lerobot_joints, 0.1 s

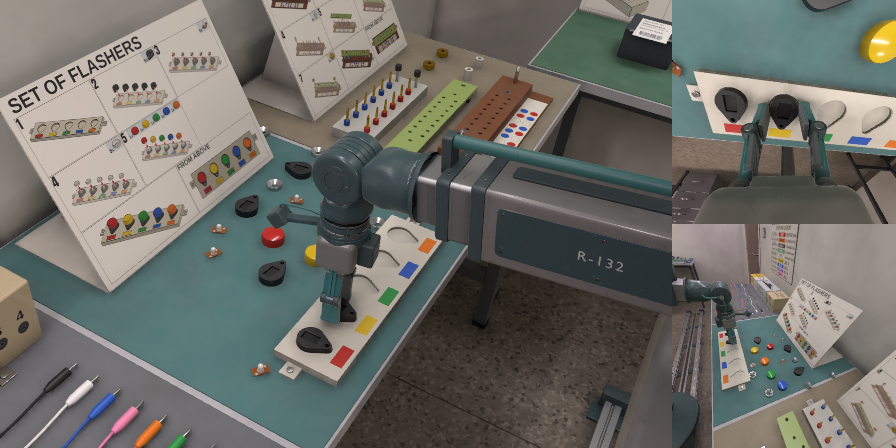R joints 1 82 23 11 0 -82 -11, 538 -9 33, 0 0 -100, 17 -98 0, 37. Torso joints 623. Camera 213 649 771, 35 -69 -63, -86 -50 6
{"j1.pos": 1.1, "j2.pos": 81.7, "j3.pos": 22.7, "j4.pos": 10.8, "j5.pos": 0.2, "j6.pos": -81.7, "j7.pos": -11.1, "grip.pos": 39, "t1.pos": 623.3}

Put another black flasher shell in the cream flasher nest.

{"j1.pos": 1.1, "j2.pos": 81.3, "j3.pos": 23.0, "j4.pos": 11.0, "j5.pos": 0.2, "j6.pos": -81.3, "j7.pos": -11.1, "grip.pos": 28, "t1.pos": 623.4}
